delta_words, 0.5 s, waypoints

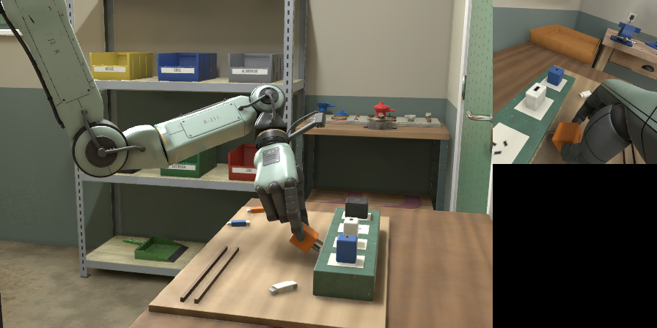R 104 333 1059, 31 95 -8, -24 0 -97, 19, tips 19 31 149, 20 83 150, 8 54 76, -13 52 68. Base. Camera 1201, 0 20 98, 100 -1 0

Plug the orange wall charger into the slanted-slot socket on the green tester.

R right 21 up 25 near 5 tipnear 2 tipright 7 close 15t501504499i500496499m500499503r500498503 B500500500
